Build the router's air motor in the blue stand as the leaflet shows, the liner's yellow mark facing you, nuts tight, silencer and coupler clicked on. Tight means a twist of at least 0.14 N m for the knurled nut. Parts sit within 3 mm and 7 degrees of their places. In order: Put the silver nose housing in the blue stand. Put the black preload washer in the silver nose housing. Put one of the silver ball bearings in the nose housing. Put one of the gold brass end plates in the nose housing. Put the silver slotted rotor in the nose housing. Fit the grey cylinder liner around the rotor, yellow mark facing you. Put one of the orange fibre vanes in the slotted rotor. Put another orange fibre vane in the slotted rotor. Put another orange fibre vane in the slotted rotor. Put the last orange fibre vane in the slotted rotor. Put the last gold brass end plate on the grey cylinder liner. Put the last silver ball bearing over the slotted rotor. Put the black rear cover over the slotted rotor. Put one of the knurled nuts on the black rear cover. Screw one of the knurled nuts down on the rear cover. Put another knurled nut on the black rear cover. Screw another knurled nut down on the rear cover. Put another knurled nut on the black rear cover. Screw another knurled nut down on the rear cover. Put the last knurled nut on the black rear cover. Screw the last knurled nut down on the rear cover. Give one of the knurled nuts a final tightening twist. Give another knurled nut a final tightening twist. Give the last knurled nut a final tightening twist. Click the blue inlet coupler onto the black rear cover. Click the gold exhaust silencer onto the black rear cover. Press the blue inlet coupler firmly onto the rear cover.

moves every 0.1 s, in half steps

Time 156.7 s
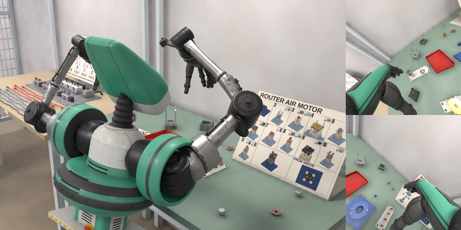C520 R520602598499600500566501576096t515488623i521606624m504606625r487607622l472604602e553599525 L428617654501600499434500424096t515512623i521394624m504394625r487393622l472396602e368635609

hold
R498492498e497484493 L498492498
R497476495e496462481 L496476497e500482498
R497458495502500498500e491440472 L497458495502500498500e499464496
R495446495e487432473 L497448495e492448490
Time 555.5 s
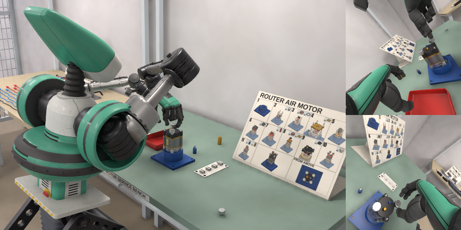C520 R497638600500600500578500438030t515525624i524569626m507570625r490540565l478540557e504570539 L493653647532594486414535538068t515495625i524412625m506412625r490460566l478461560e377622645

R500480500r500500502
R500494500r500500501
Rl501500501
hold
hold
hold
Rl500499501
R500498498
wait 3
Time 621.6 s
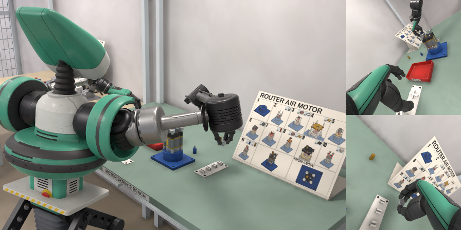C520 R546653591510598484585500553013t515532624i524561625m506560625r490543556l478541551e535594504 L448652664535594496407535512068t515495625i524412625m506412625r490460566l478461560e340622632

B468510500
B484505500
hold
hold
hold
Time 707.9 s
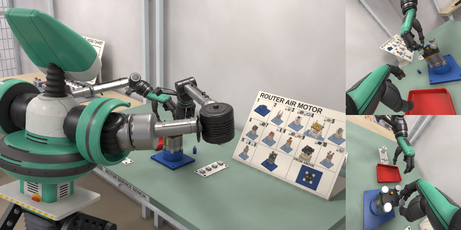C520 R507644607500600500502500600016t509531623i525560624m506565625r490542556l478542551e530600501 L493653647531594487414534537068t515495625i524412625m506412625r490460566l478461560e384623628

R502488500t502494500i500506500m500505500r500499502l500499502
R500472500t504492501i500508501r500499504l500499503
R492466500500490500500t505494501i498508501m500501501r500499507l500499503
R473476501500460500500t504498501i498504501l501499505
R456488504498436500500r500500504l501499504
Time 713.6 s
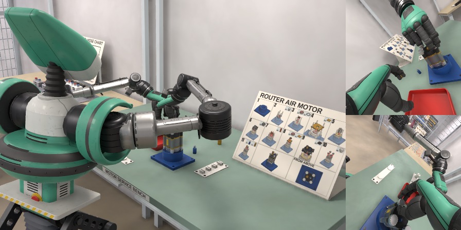C520 R491644609500600500427500569016t515531625i524562626m506563625r490540566l479539560e530602513 L493653647531594487414534537068t515495625i524412625m506412625r490460566l478461560e384622628

Rt503526490i498488496m499489495r500500497
Rt504535484i497482494m499483493l501500497
R498502500r500500497l501501497
R500506500r500500497
R500510500500516500500r500500497l501500498
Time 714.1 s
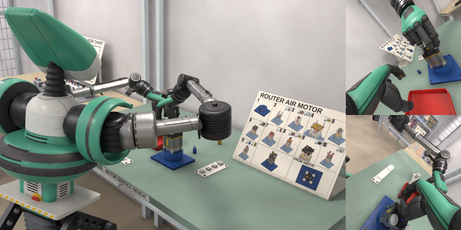C520 R491644608500600501427499569012t515534624i523561625m506561624r490540562l479540556e530603512 L493653647531594487414534537068t515495625i524412625m506412625r490460566l478461560e384622628

R500512500498552500500r500500497l500500498
R500514500498584498500l500500498
R500514500498594498500r500501497l500500498
R500514500500594500500
R504512503500570500500t508532485m499483493l500501498
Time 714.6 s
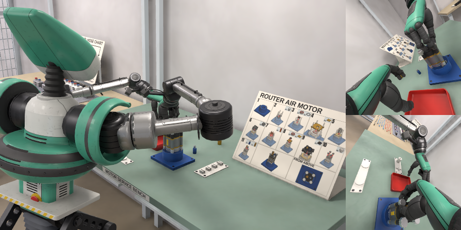C520 R491644608500600501488499599011t510535623i523560624m506563624r491541558l479540553e530600507 L493652647531594487414534537068t515495625i524412625m506412625r490460566l478461560e384622628

R504512503500532500500
Rt511532485i498487495r499501499
R506512501
R506512501498502500500t512530487i498488495m499484493l500501499
R506510501t506515495i499494498m499492497
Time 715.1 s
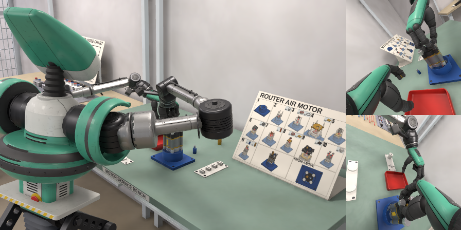C520 R491644608500600501502499600011t510534623i523559624m507562624r490542557l478541551e530599507 L493653647531594487414534537068t515495625i524412625m506412625r490460566l478461560e384622628

R504506501t499500500i499500500m499500500r501499500l500499500
R504502501t499499500i500501500m500501500l500499501
R504498501t500499500i499502500m500502500
R504496501t500499500i500502500m501502500
R502494500t500498500i500503500m500503500
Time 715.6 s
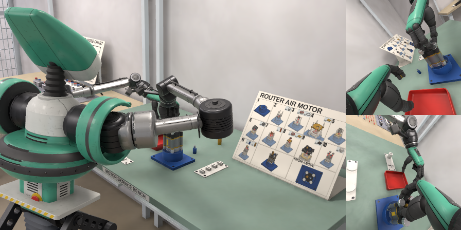C520 R491644608500600500502500600017t509531624i523562625m506565625r491541557l478541552e530599507 L493653647531594487414534537068t515495625i524412625m506412625r490460566l478461560e384622628

R500492500498476500500t503493500i500507500m500505500r499500503l501500502
R500492498498436500500t504493500i500507500m500503500r500499504l501499505
R500496498500410502500t504495500i500504500r500500507
R502502500500404502500t503499501r500500505e500512522
R500504502500410502500l500500502
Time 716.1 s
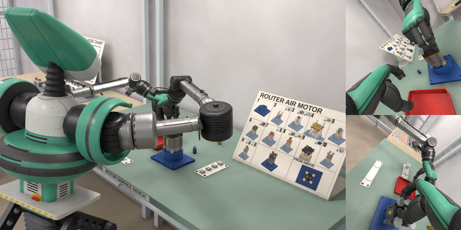C520 R491643608500600500447501585029t514524624i524569625m507569625r491540563l479540557e530602509 L494653647531594487414534537068t515495625i524412625m506412625r490460566l478461560e384622628

R498504502502444502500i500500501r499500502l500500502
R498502500502480502500r500500502
R500500498500496500500l500500502
Rr500500501
Rt501504500i500496500m500498501
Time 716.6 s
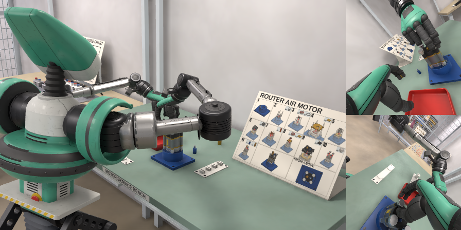C520 R491643608500600500427500568029t514525625i524569626m507569625r490540566l478540559e530603513 L493653647531594487414534537068t515495625i524412625m506412625r490460566l478461560e384622628

R500502500t501510500i500490500m500493501
R500504500t500506500i500493500m500489501
Rt500505500i500493500m500494500
Rt500502499i500497499m500499499
Rt501515495i499492497m499494496r500500499l501500499
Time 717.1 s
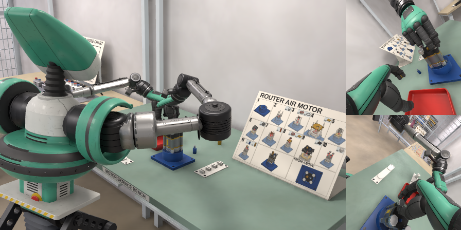C520 R491644609500600500427500569016t515531625i524561626m507562626r490540566l478540559e530603513 L493653647531594487414534537068t515495625i524412625m506412625r490460566l478461560e384622628

Rt503526490i498487495m499489494r500500497l501500497
R500504498t503527489i498487495m499488494
R500508500500506500500t502522492i498488496m499490496r500500497
R500510500498540500500t502523491i497487495m499489495r500500497l500500498
R500512500498578498500t503528489i497485495m500488495l500500498
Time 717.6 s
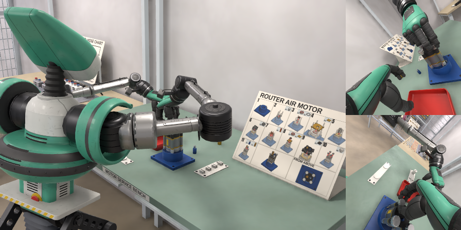C520 R491644608500600499443500582012t513534624i524559625m505561625r490540562l479540556e530603511 L493653647531594487414534537068t515495625i524412625m506412625r490460566l478461560e385622628

R500512500500594498500t505530487i496484494m500486494r500500497l500500498e500478469
R502510500500594500500t508530487i497486494r500500497l501501498
R504510501502580500500t511528488i497488495l501501498
R504510501502544498500t513527489r500501497l500501498
R504508501500514500500t515526490i497490497l500500498
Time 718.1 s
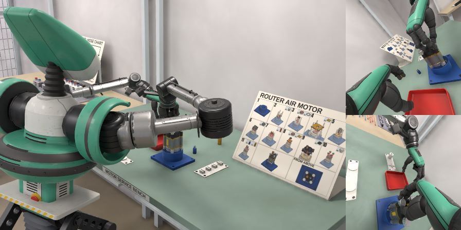C520 R491645608500600501501499600010t507535623i525557624m507562625r490540558l479541553e530599507 L493653647531594487414534537068t515495625i524412625m506412625r490460566l478461560e385622628

R504508501498504500500t515525491m499486494l500501498
Rt516524491i496491496r500501499l500501499
R504510501t516522492i496491496m499487495
R504508501t510514496i498494498m499492497
R504504501t501503500i500498500m500499500l500499500
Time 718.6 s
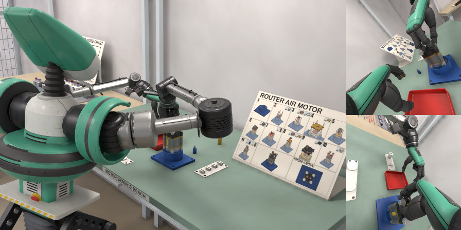C520 R491645608500600501502499600012t510534624i525558625m506562625r490541556l478542551e530599507 L493653647531594487414534537068t515495625i524412625m506412625r490460566l478461560e385622628

R504502501t499500500i501500500m500501500r500499500
R504498501t499499500i500501500m501501500
R504496501t500499499i500502500m500502500
Rt500498500i500502500m500502500
R502490500t502493500i500509500m500507500r500499502l501500501
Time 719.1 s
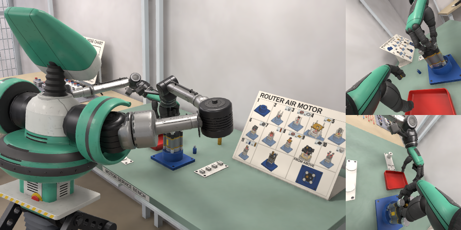C520 R491644608500600500503500600018t509530624i526561626m506565626r491540557l478541551e530599507 L493653647531594487414534537068t515495625i524412625m506412625r490460566l478461560e385622628

R500472500t504493500i500510499m500505499r500501505l500499503
R501466496500484500500t505495500i498508499m500502499r500500505
R506476489498448502500i498502500l500499506
R514490482498418502500t502500501r499500502
R518496481500408502500r499500502
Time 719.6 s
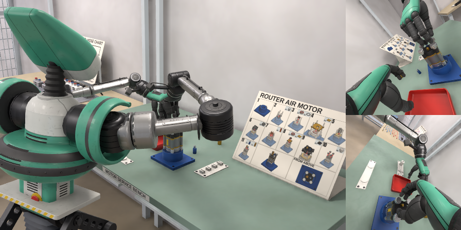C520 R493638606500600499460501592030t514524624i524569625m506569625r490540562l478539558e530600505 L493653647531594487414534537068t515495625i524412625m506412625r490460566l478461560e384622628

R518498481500406502500t501500500r500500502l500500502e502514513
R516498481500402502500r500500502e499510535
R516498481500400502500t501500500r500500502l501500501e497506546
R516498481500400502500r500500502
R514502480498408502500
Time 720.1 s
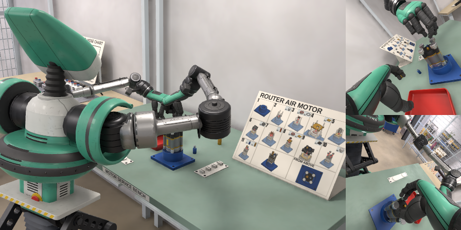C520 R498638601500600501403500525029t515524624i524569625m506569625r490540565l479539559e529602514 L493653647531594487414534537068t515495625i524412625m506412625r490460566l478461560e384622628

R509518487498444502500
R503530496
R500528498
R500520498
R500512500
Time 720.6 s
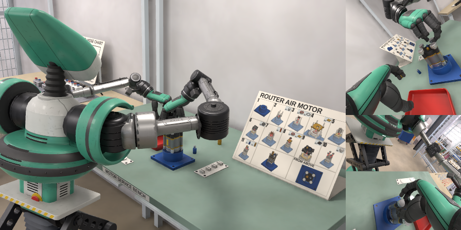C520 R499644600500600500400500510029t515525625i524569625m506569625r490540566l479539559e529605519 L493653647531594487414534537068t515495625i524412625m506412625r490460566l478461560e384622628

hold
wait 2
Rt500504500i500497500m500498501
Rt500509500i500491500m500492501
Rt500505500i500495500m500497500
Rt501511497i499495499m500495498r500500499l500500499
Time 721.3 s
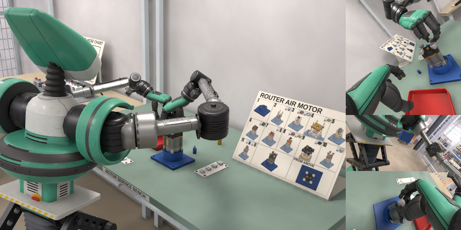C520 R499644600500600500400500510018t515530625i524563625m506563626r490540566l479539559e529605519 L493653647531594487414534537068t515495625i524412625m506412625r490460566l478461560e384622628

Rt502523491i498490496m499490495r500500497l500500497
Rt504534485i497484494m499484493
Rt504533485m499484493r500500497
Ri498485494r500500497l501501498
Rl501501498
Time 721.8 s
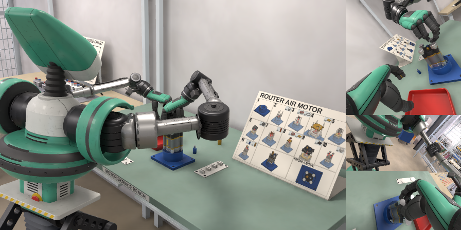C520 R499644600500600500400500510012t515534624i523561624m506562624r490540562l479540556e529605519 L494653647531594487414534537068t515495625i524412625m506412625r490460566l478461560e385622628

Rr500500497l501501498
Rr500500497l500500498
R496504499
R496508499500510500500r500501498l500500498
R498510500500550500500e508494451
R498512500500592498500
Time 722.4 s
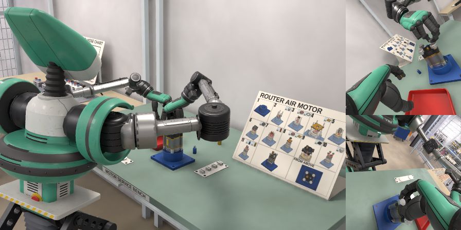C520 R499645600500600500403500525012t514534624i524560624m506562624r490541558l479540552e529605515 L493653647531594487414534537068t515495625i524412625m506412625r490460566l478461560e385622628

R498510500500610498500t505533484i497487495r499501499l500501499
R500510502500602500500
R501510506502562502500t513531485i498490496l500501499
R505510507t518531486r500501499
R505510505498506500500
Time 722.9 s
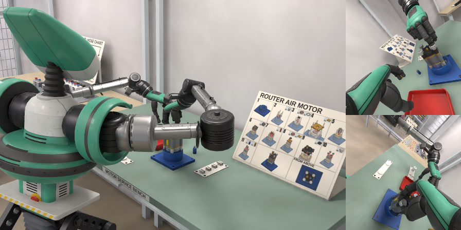C520 R498645599499600501439498579009t505536622i524556623m507564625r490542557l478542551e530605499 L493653647531594487414534537068t515495625i524412625m506412625r490460566l478461560e384622628

Rt520530486i497493497m498481491r500501499
hold
Rt515521492i498495498m499487494
R503504507t504506499i500498500m500496499
R503502505t499500500i501499500m500501500
